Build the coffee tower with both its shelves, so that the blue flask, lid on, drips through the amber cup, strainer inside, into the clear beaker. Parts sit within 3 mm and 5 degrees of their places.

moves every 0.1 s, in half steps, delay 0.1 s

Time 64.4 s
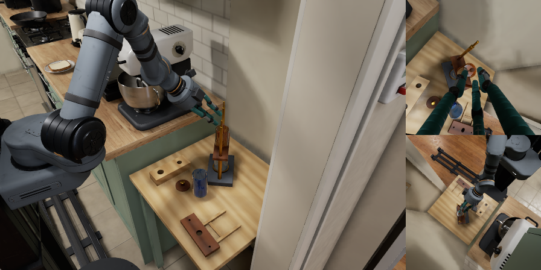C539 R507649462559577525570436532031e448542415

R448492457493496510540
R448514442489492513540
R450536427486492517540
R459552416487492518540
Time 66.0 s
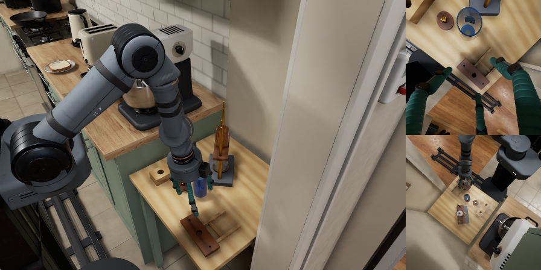C539 R491690396509599505583490555106e472561386

R502562449493498512500
R499552467494498508500
R499540482497500503500
R497520490498500501500
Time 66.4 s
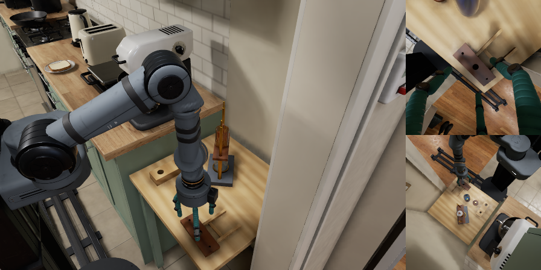C539 R491703387500600501582499557106e481571383

R499506496
hold
hold
hold
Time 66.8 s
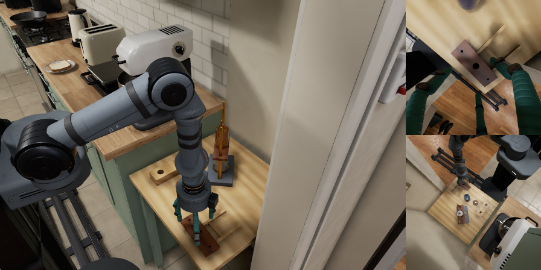C539 R491705386500600501582499557106e481572383

hold
R498520501498500501500
R497542503
R497552503
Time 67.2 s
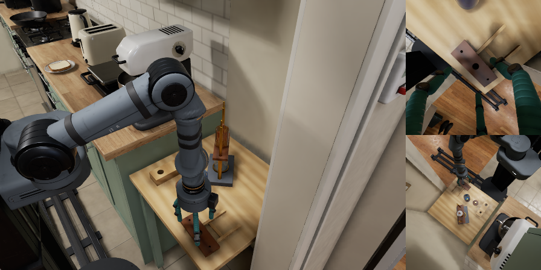C539 R491706386500600500582499557106e482574383

R498546501498502499500
R500534500
R501522502
R500512500
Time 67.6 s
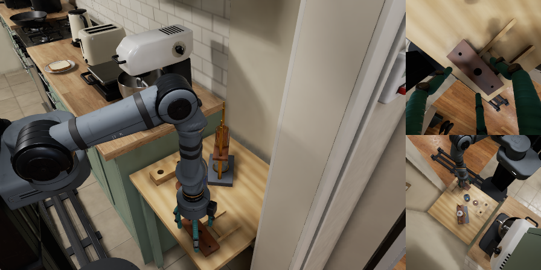C539 R490716387500600499583501556106e483583385

hold
hold
hold
R504500501502500499467
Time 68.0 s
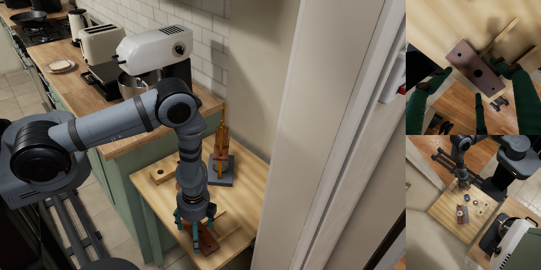C539 R490717387501600499583500556106e482585385

R506502500
hold
R500500500
hold
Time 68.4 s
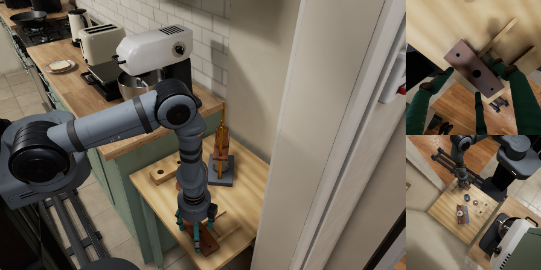C539 R491718387501600500583500556091e482585384

hold
hold
R500498500
R500490500
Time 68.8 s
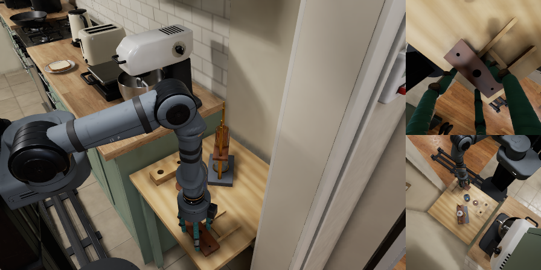C539 R491718387501600500583500556081e482585384

R501476502
R501458504500498500500
R503440510502494499500
R504424520505486496500
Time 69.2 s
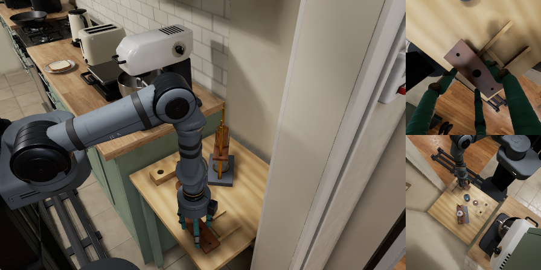C539 R491711387501600500582499557081e481577384

R504412530507478496500
R505406540509472495500
R509406547512470497500
R511408553514474498500e468424497
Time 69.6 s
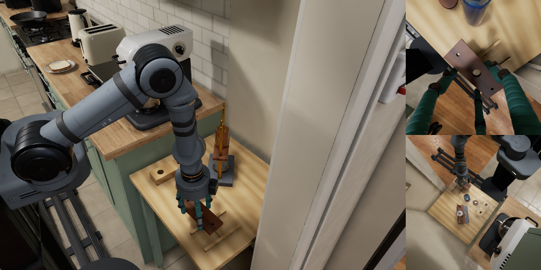C539 R492694393505600505573493568081e475563384

R512408555513480501500e473434501
R513408559511488503500
R513408559507498504500
R514412563506506505500
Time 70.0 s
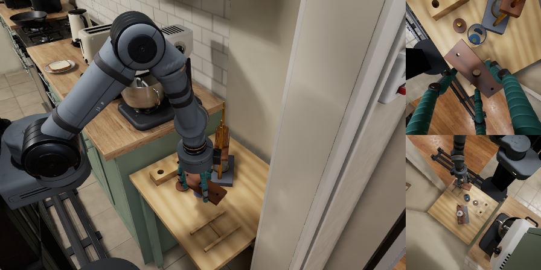C539 R495671406503599516562486577081e466545385

R516414564504512505500
R517418568502516506500
R519420572501520504500
R522426575499526502500
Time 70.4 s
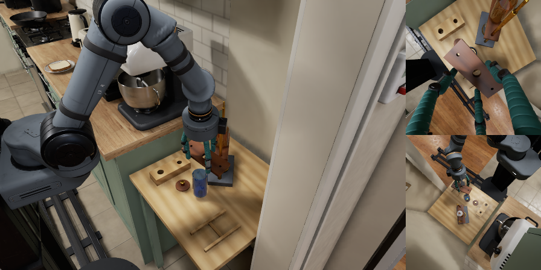C539 R499653420502598518570486570081e460537390

R523434579497530503500
R522446577494532502500
R522458571492534502500
R520468561492536502500
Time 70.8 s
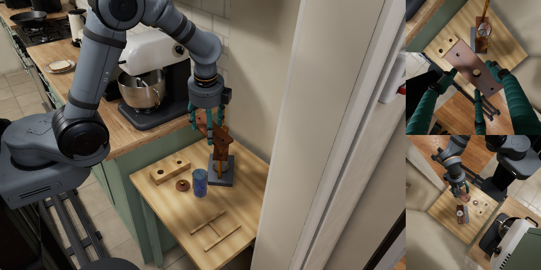C539 R503640436504599514584489553081e458535401

R520476557492536502500
R519482553494536502500
R517488551494536502500
R516492549492534502500
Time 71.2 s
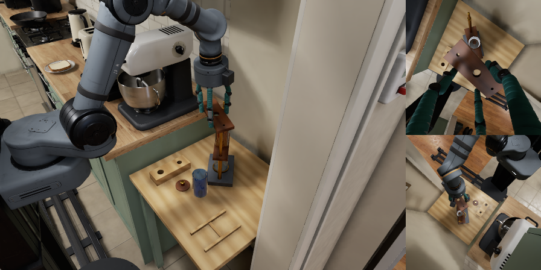C539 R508635448504600507596494528081e461537412

R516496549493534504500
R516502549495534504500
R515510546497530503500
R512516542497526503500
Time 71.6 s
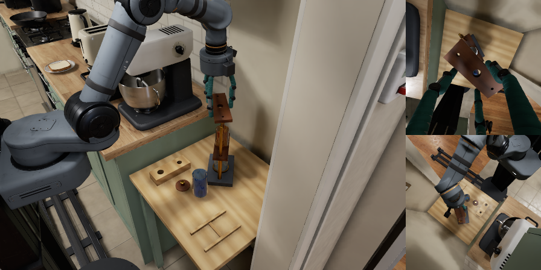C539 R511634458502600501600498503081e467543424

R511520538499520502500
R508522529498512501500
R506518519500508500500
R503510510
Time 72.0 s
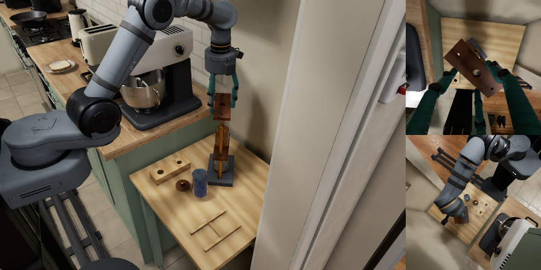C539 R513639466500600499599500490081e470547431

hold
hold
hold
R500500500
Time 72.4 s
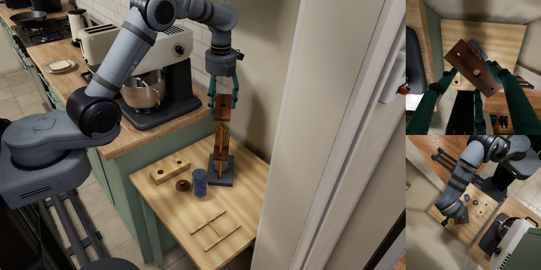C539 R514640466500600500599500488081e470548431

R500504500499502498500
R500508500498502499500
R500510500
R500512500
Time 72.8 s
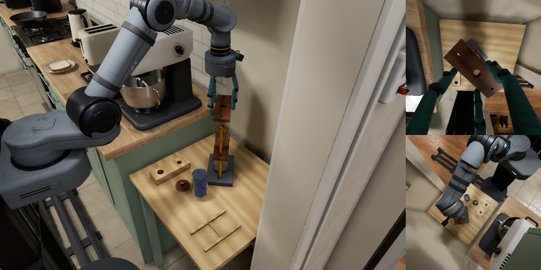C539 R514641466501600499599499488081e470548431

R500512500
R499512498
R500512500
R500510500
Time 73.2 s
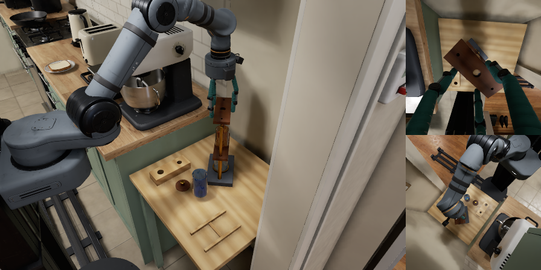C539 R514644466501600499599499488081e471549432

R500510500
R500510500
R500510500
R500512500
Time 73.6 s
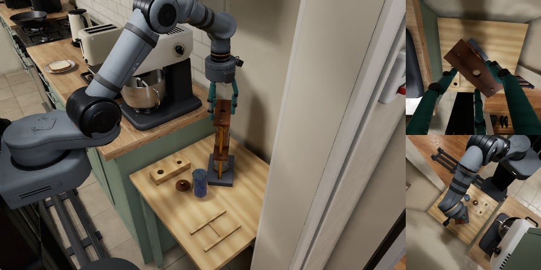C539 R514646466501600499599499488081e471550432

R500512500
R500512500
R500510500
R500508500
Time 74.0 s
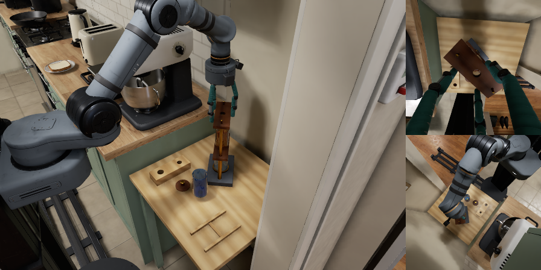C539 R514649466501600499599499488081e472550432

R500500500
hold
hold
hold
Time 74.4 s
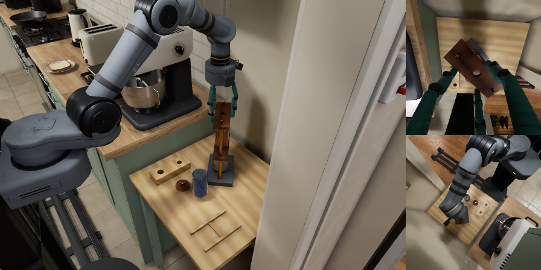C539 R514649466501600499599499488081e472550433

hold
hold
R500500500500500500514
hold
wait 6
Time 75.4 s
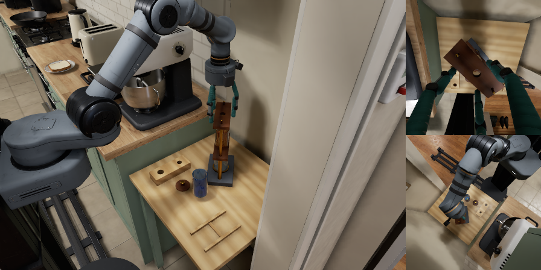C539 R514649466501600499599499488094e472550433

R500498500
R500486500
R500472500
R500462500
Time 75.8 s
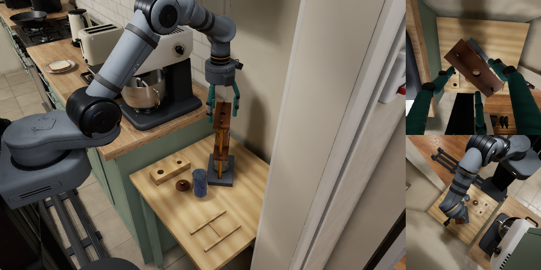C539 R514647466501600499599499488095e471549432

R500460500
R501472502
R498490501
hold
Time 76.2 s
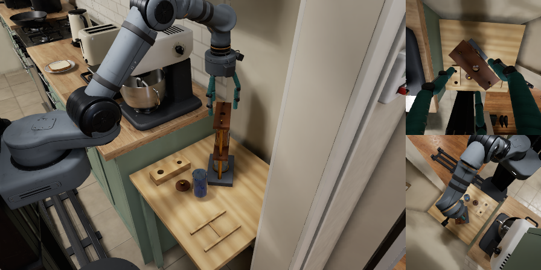C539 R514640466501600499599499488095e470548431

hold
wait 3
R500502500
hold
hold
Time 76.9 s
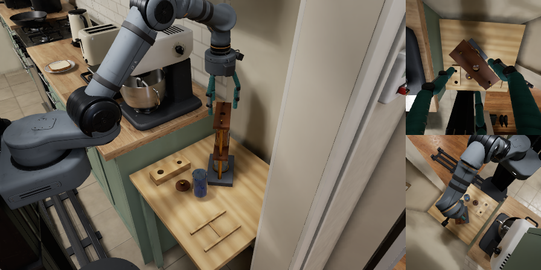C539 R514640466501600499599499488095e470548431

hold
R499480496509498495497
R498462492516496489500
R491462476521494488500
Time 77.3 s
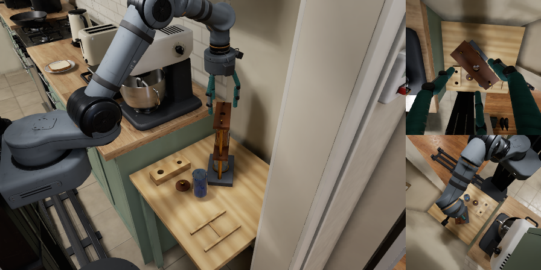C539 R514636466505600504599496489092e467543427

R483478463524494489500
R479500448526496488500
R474516439525498486500
R470526434523500485500
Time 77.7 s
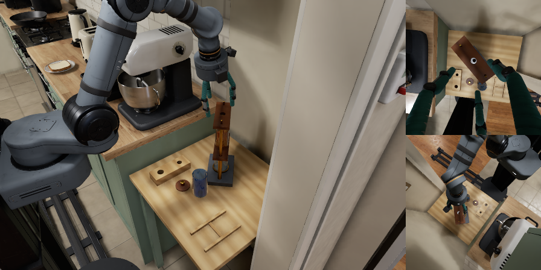C539 R509635456515596523599487491092e457535408

R469534436518504484500
R473540443512506484500
R478544452508504483500
R481540464502502485500
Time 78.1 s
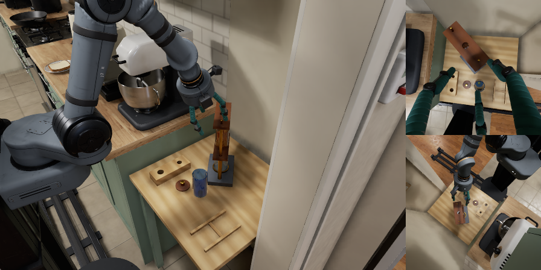C539 R503644444528591532596475486092e451533396

R483538470499502488500
R483544478494498487500
R482554480490496486500
R479566479485494484500
